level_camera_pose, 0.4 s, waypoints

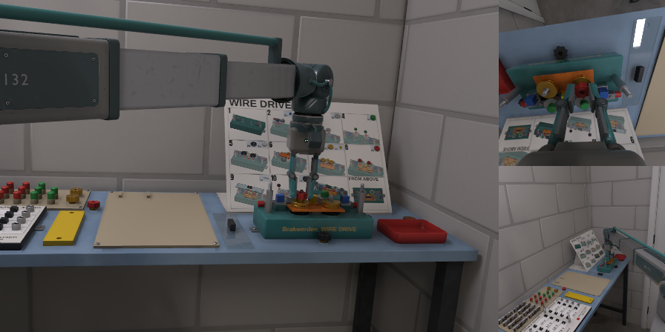R 125 243 1045, 0 100 0, -99 0 -11, 23. Base. Camera 331, 1 19 98, 100 -6 0
R531561511500600500401500489023 B500500500

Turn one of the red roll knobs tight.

R531561511500600500436500577000
